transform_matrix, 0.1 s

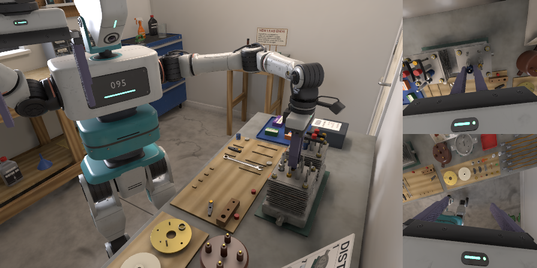R 420 -200 461, 0 0 -100, 0 -100 0, 128. L 563 358 181, 0 0 -100, 40 -91 0, 21. Base. Camera 953 -205 652, -73 46 -50, 55 83 -5
right matrix: 1.000 -0.001 0.001 0.420 -0.001 -1.000 0.001 -0.200 0.001 -0.001 -1.000 0.461; gripper: 0.128
left matrix: 0.915 0.404 0.001 0.563 0.404 -0.915 0.002 0.358 0.002 -0.001 -1.000 0.181; gripper: 0.021
base: 0.000 0.000 0.000

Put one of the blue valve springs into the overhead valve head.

left matrix: 0.914 0.405 0.003 0.563 0.405 -0.914 0.001 0.358 0.003 0.000 -1.000 0.176; gripper: 0.018
